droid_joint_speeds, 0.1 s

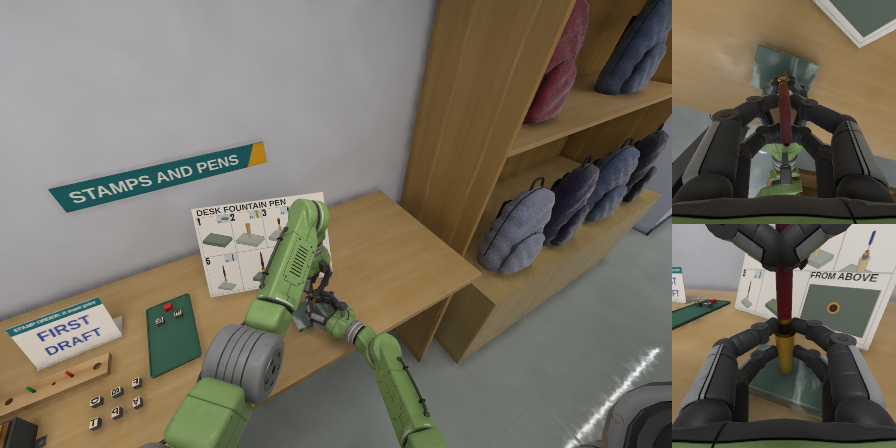R joints -4 -9 25 57 115 -44 -10, 610 -16 72, 76 64 -9, 65 -76 0, 8, tips 19 -11 146, 18 13 146, -18 16 147, -18 -14 147. L joints -23 32 37 36 132 131 -77, 602 -25 156, 0 0 -100, 61 -79 0, 7, tips 19 12 145, 18 -12 146, -18 -5 143, -18 5 143. Torso joints 800. Base. Camera 117 -13 806, 75 -11 -66, -15 -99 0

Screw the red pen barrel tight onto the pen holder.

[0.00, 0.00, 0.00, 0.00, 0.00, 0.00, 0.00, 1.00, 0.000, 0.000, 0.000, 0.000, 0.000, 0.000, 0.000, 0.000, 0.000, 0.000, 0.000, 0.000, 0.01, -0.12, 0.21, -0.12, 0.02, -0.03, -1.02, 1.00, 0.000, 0.000, 0.000, 0.000, 0.000, 0.000, 0.000, 0.000, 0.000, 0.000, 0.000, 0.000, 0.000, 0.000, 0.000, 0.00]
